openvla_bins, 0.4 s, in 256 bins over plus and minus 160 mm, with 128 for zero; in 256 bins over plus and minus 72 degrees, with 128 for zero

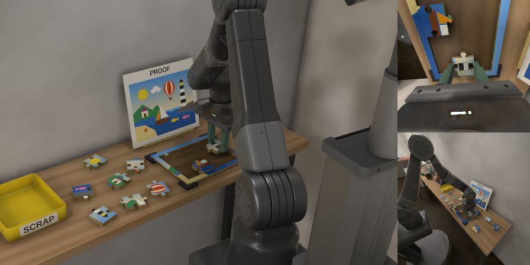R 57 35 1549, -5 87 49, -64 -41 65, 47. Base. Camera 822, 5 -87 -49

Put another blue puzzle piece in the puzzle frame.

128 129 129 128 128 128 96 128 128 128
